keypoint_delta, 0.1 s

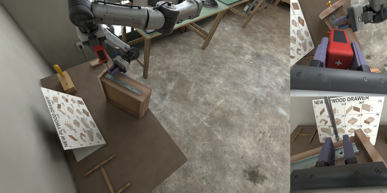R -166 603 539, -67 20 -72, -74 -3 68, 20. L -192 395 511, 3 96 28, 94 -12 31, 42. Base. Camera 1700, 4 85 53, 100 -5 0

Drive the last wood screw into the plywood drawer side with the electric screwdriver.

R506501506514501486484499513 L500499500491501496509499502 B500500500
